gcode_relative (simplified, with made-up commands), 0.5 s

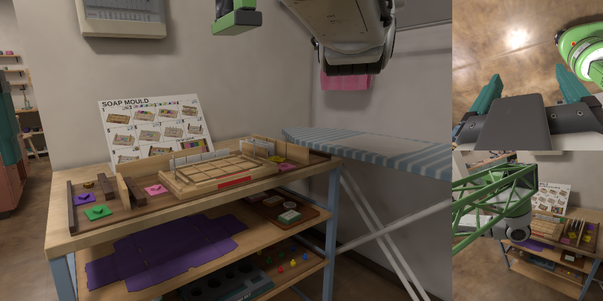R 315 574 1099, 0 0 -100, 0 -100 0, 94. Base. Camera -27 426 1162, 88 -40 -26, -43 -90 -5

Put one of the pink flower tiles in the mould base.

G91 G1 X0.0 Y0.1 Z-43.6
